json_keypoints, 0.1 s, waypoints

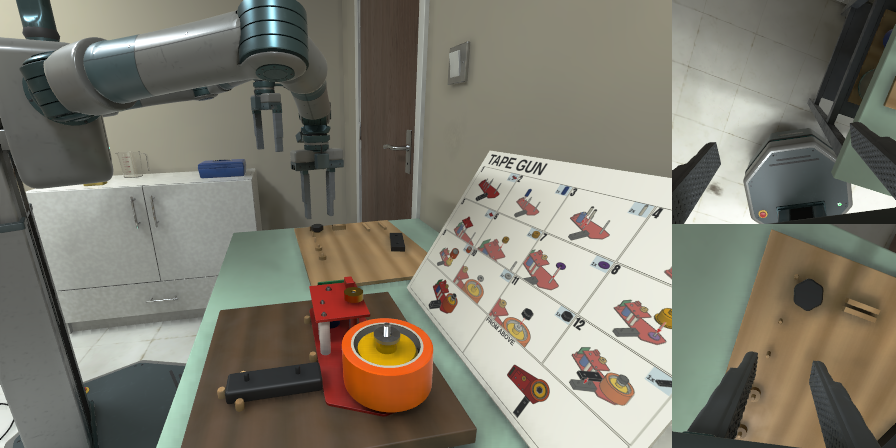R 554 -350 88, -1 0 -100, 97 -24 0, 52. L 590 -12 241, 0 0 -100, 0 -100 0, 128. Base. Camera 57 -1098 334, 57 77 -30, 80 -60 -3
{"right": {"points": [554.9, -349.8, 207.6, 519.4, -341.5, 87.8, 589.2, -358.6, 87.5]}, "left": {"points": [589.9, -12.5, 360.6, 589.8, -86.1, 240.3, 589.7, 61.9, 240.8]}, "base": [0.0, 0.0, 0.000]}

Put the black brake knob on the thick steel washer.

{"right": {"points": [579.8, -294.3, 189.6, 544.5, -288.5, 69.6, 615.5, -299.5, 69.6]}, "left": {"points": [589.8, -12.0, 359.4, 589.8, -85.8, 239.3, 589.7, 62.2, 239.5]}, "base": [-0.4, 0.2, 0.000]}
